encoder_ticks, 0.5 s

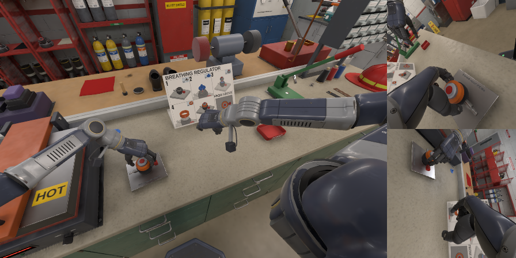R joints 74 102 -105 118 68 -31 -1, 473 -249 187, 34 -26 -91, 62 79 0, 33, tips 15 13 125, 15 80 125, 6 43 74, -10 40 66, -21 39 60. L joints 28 75 -95 68 114 -67 -76, 495 49 83, 0 0 -100, 28 96 0, 66, tips 15 -6 125, 24 -87 125, 7 -87 126, -10 -40 66, -22 -39 60. Torso joints 672. Base. Head -22 47. Camera 108 -30 653, 63 -26 -73, -38 -93 0
2888,3207,851,3388,2817,1690,2037,33,15,13,125,15,80,125,6,43,74,-10,40,66,-21,39,60,2367,2905,970,2817,3346,1286,1187,66,15,-6,125,24,-87,125,7,-87,126,-10,-40,66,-22,-39,60,672,0,0,2048,1797,2584

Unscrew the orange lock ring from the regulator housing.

2889,3207,852,3389,2817,1690,2038,33,15,13,124,15,80,125,6,43,74,-10,40,67,-21,39,60,2083,2942,961,2466,3358,891,564,66,16,-6,125,24,-88,125,7,-88,126,-10,-40,66,-22,-39,60,672,0,0,2048,1797,2583
